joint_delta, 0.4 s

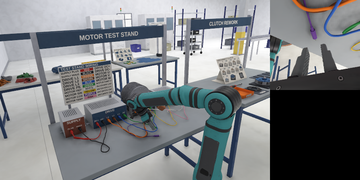R joints -14 -11 120 -21 92 138, 456 16 79, -25 -43 -86, 86 -51 0, 26. Base. Camera -438 643 735, 82 -46 -33, -51 -86 -5

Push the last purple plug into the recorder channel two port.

R506501511500488500500 B500500500
